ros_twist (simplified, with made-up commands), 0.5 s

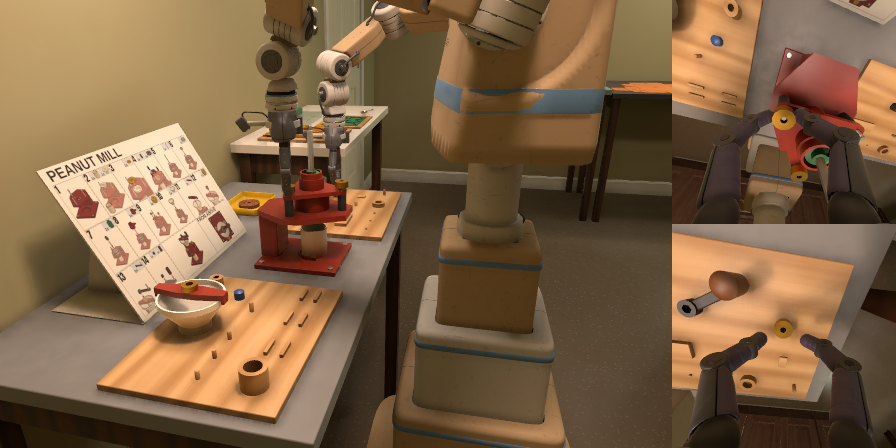R 409 -372 66, 0 0 -100, 9 -100 0, 38, tips 0 -28 146, 0 27 147. L 395 67 180, 0 0 -100, 32 -95 0, 21, tips 0 19 146, 0 -19 146. Base. Camera 64 969 478, 23 -90 -37, -97 -24 -2

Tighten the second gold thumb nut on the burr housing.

right_twist: {linear: {x: 0.000, y: 0.000, z: 0.000}, angular: {x: 0.00, y: 0.00, z: 0.00}}
right_gripper: {position: 0.039}
right_thumb: {thumb_x: 0.000, thumb_y: 0.000, thumb_z: 0.000}
right_index: {index_x: 0.000, index_y: 0.000, index_z: 0.000}
left_twist: {linear: {x: 0.000, y: 0.000, z: -0.002}, angular: {x: 0.00, y: -0.01, z: -2.09}}
left_gripper: {position: 0.006}
left_thumb: {thumb_x: 0.000, thumb_y: 0.000, thumb_z: 0.000}
left_index: {index_x: 0.000, index_y: 0.000, index_z: 0.000}
cmd_vel: {linear: {x: 0.000, y: 0.000}, angular: {z: 0.000}}
